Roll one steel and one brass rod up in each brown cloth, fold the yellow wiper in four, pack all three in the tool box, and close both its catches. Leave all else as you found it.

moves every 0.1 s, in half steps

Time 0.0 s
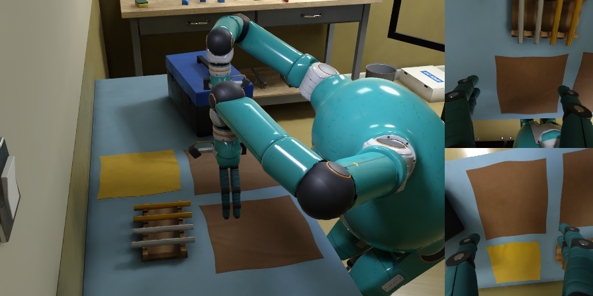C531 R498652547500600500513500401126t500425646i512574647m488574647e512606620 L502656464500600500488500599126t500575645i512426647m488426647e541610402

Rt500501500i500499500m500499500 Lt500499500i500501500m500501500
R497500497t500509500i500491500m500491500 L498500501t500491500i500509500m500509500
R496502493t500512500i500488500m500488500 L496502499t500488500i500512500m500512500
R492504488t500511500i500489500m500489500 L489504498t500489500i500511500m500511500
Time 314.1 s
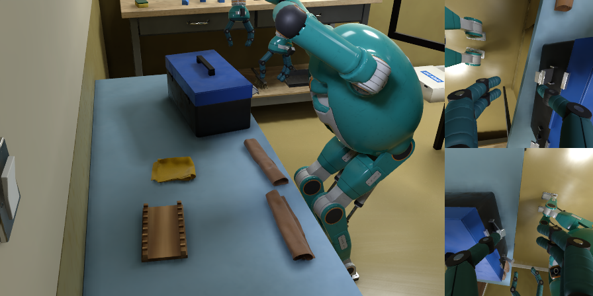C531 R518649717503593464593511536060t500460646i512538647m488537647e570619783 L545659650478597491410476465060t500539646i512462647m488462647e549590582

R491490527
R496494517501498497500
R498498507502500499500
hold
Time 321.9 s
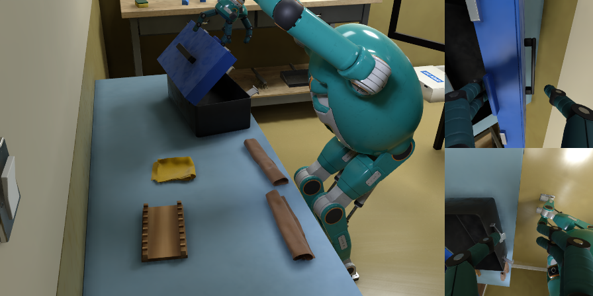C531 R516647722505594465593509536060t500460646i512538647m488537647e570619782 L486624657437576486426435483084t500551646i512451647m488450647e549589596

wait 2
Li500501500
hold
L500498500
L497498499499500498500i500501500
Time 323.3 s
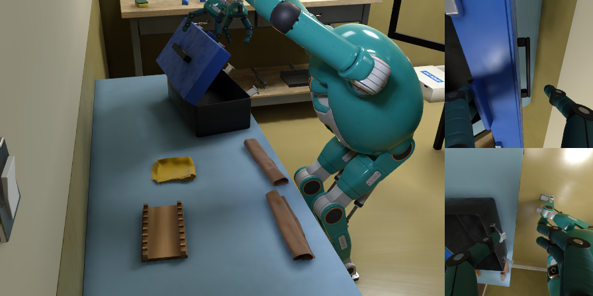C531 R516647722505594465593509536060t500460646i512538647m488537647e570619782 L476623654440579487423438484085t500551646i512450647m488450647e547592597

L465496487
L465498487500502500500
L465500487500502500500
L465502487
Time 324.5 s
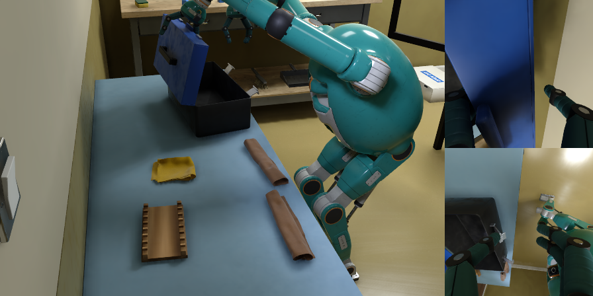C531 R516647722505594465593509536060t500460646i512538647m488537647e570619782 L457624646440579490422439487084t500551646i512450647m488450647e544598603

L493502498
hold
hold
hold
L499500498
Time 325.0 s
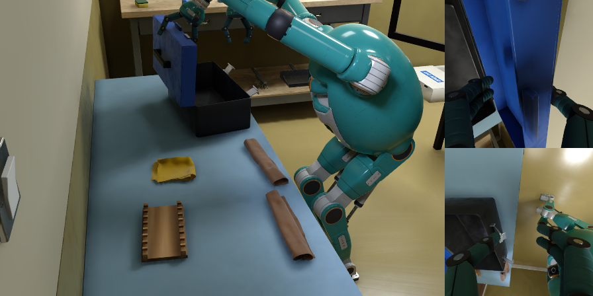C531 R516647722505594465593509536060t500460646i512538647m488537647e570619782 L456624646439579490422438487085t500552646i512450647m488450647e544598603

L496500495
L494502489500502500500
L493502486
L489502483
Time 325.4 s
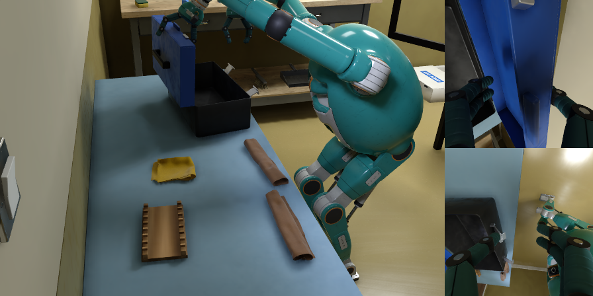C531 R516647722505594465593509536060t500460646i512538647m488537647e570619782 L455625645439579490422438488085t500552646i512450647m488450647e544599601

L488502479500502500500t500499500
L487504477t500498499
L487504477500502500500
L490504478
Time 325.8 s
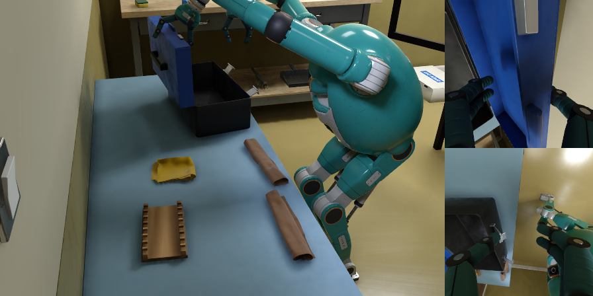C531 R516647722505594465593509536060t500460646i512538647m488537647e570619782 L452625640439579491422439489085t500552645i512450647m488450647e543600599

L490504478500502500500t500499500
L489506476
L489508476
L490508478t500498501
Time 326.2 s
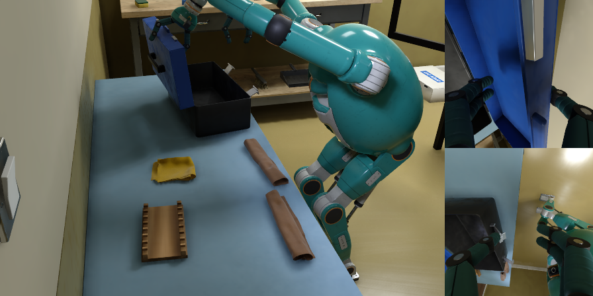C531 R516647722505594465593509536060t500460646i512538647m488537647e570619782 L450627635439579492422439490086t500552645i512450647m488450647e542601596

L490506478
L492506479
L493506481
L494504485t500496501
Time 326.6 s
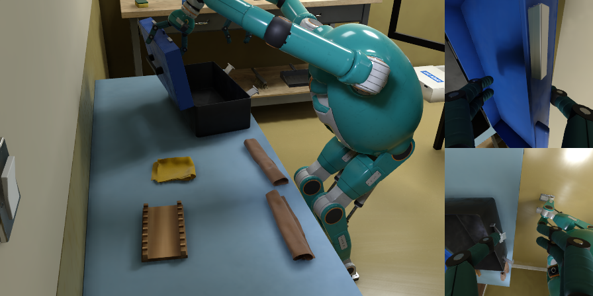C531 R516647722505594465593509536060t500460646i512538647m488537647e570619782 L448628631439579492422439490086t500553645i512450647m488450647e542602593

L496504489
L497502493
L498502494t500496500
hold
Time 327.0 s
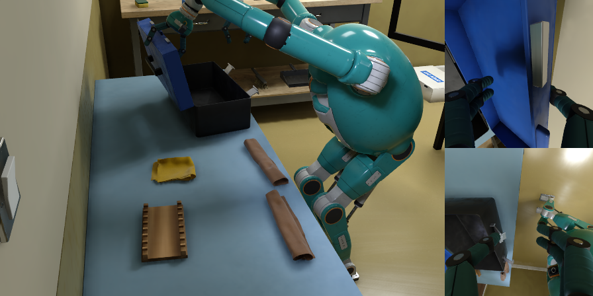C531 R516647722505594465593509536060t500460646i512538647m488537647e570619782 L447628629439579492422439490085t500552646i512450647m488450647e542602592

hold
L502500499
hold
Lt500501500i500495500m500496500
Lt500511500i500487500m500487500
L499500498t500518500i500484500m500484500
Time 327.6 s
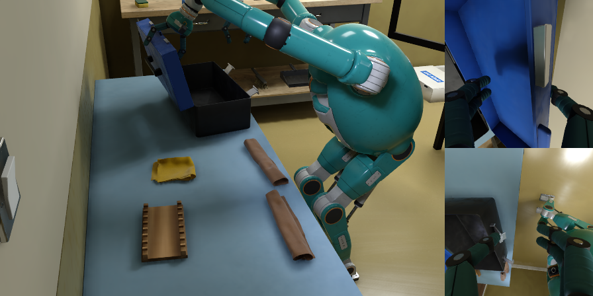C531 R516647722505594465593509536060t500460646i512538647m488537647e570619782 L447629628439579491422439490099t500558646i512442647m488442647e542602592

L497500499t500516499
Lt500508499i500494499
L498500501t500501500
L497500499
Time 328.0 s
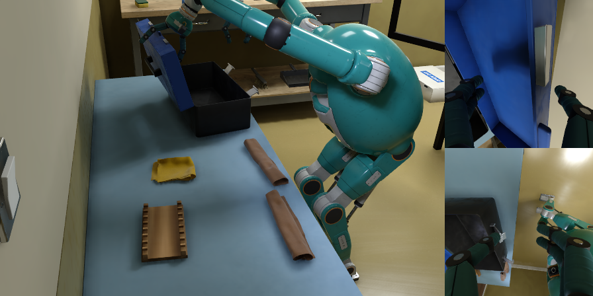C531 R516647722505594465593509536060t500460646i512538647m488537647e570619782 L446629628439579491422439490119t500569645i512434647m488433647e542602592

L497502499t500499500
L497502499
L496500500
hold
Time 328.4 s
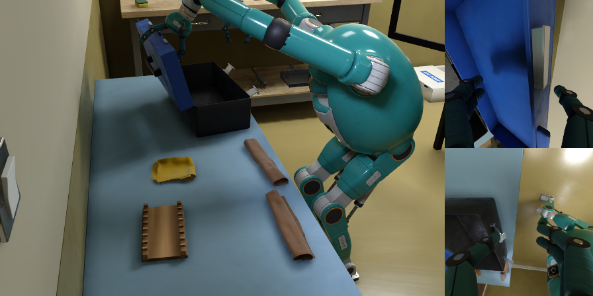C531 R516647722505594465593509536060t500460646i512538647m488537647e570619782 L446629628439579491422439490118t500568645i512433646m488433647e541603593

hold
L500500500
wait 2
L503496497501500502500t500491500i500509500m500508500
L507490495t500488500i500512500m500512500
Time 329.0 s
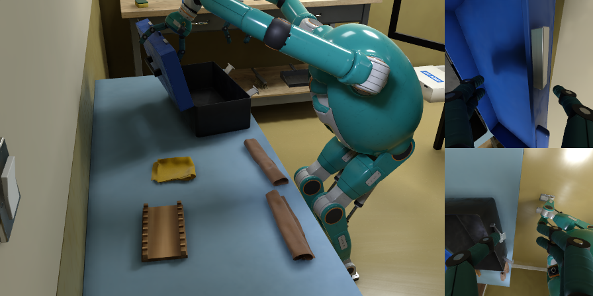C531 R516647722505594465593509536060t500460646i512538647m488537647e570619782 L446629628439579492422438490115t500567645i512435647m488435647e541602592

L511482494501500502500t500489500i500512500m500511500
L514476493499500503500t500493500i500512500m500511500
L521472492500502504500t500495500i500512500m500512500
L529470491500500504500t500495500i500512500m500512500
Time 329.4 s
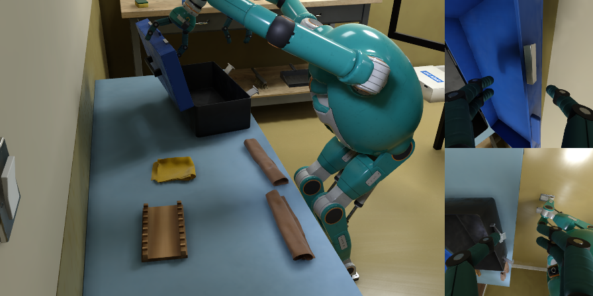C531 R516647722505594465593509536060t500460646i512538647m488537647e570619782 L450623626436577492424436490085t500554646i512453646m488452647e543599588

L540470492499500503500t500494500i500512500m500512500
L550472496499500503500t500492500i500512500m500512500e525468459
L561474497500500504500t500491500i500512500m500512500
L568476494t500491500i500512500m500512500
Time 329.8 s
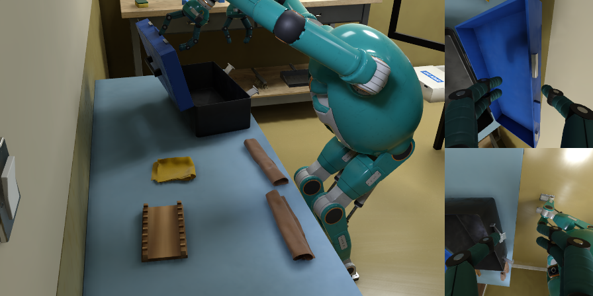C531 R516647722505594465593509536060t500460646i512538647m488537647e570619782 L461617625434574491426433490062t500545646i512466647m488465647e548593578

L574488481500500496500t500491500i500512500m500512500
L576502470502498489500t500489500i500511500m500512500
L576514459503498484500t500488500i500505500m500506500
L575518455502498482500t500488500i500504500m500505500
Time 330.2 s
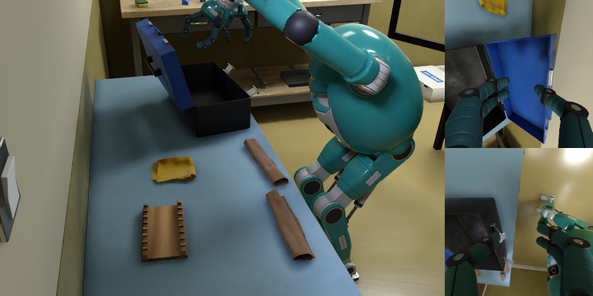C531 R516647722505594465593509536060t500460646i512538647m488537647e570619782 L477617618440579492422439489038t500532646i512477647m488477647e554590566

L575520455501500480500t500488500
L572522454503500480500t500495499i500506499m500507499
L557528447503498480500t500497500i500501500m500501500
L537534439503498480500t500494499i500504499m500504499
